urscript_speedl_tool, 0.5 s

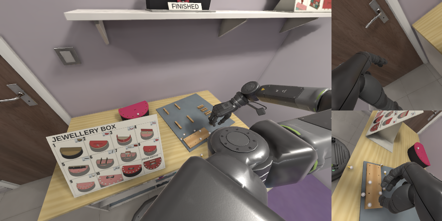R 291 471 387, 0 100 0, -100 0 -10, 17, tips 15 31 124, 24 63 125, 6 62 125, -10 40 66, -21 39 59. L -736 346 83, 1 100 -1, 35 -1 -94, 96, tips 15 13 123, 23 -104 125, 6 -106 126, -10 -40 66, -21 -39 59. Base. Head -47 43. Camera 628, 1 70 72, 100 -2 0

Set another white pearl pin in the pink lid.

speedl(in_tool([-0.039, -0.014, 0.158, 0.00, 0.00, 0.10]), a=5) # right
rq_move(210) # right
set_thumb([0.000, 0.000, 0.000]) # right
set_index([0.000, 0.000, 0.000]) # right
set_middle([0.000, 0.000, 0.000]) # right
set_ring([0.000, 0.000, 0.000]) # right
set_little([0.000, 0.000, 0.000]) # right
speedl(in_tool([0.001, -0.001, 0.000, 0.00, 0.00, 0.00]), a=5) # left
rq_move(0) # left
set_thumb([0.000, 0.000, 0.000]) # left
set_index([0.000, 0.000, 0.000]) # left
set_middle([0.000, 0.000, 0.000]) # left
set_ring([0.000, 0.000, 0.000]) # left
set_little([0.000, 0.000, 0.000]) # left
set_base([0.000, 0.000, 0.000])
set_head([0.00, 0.00])
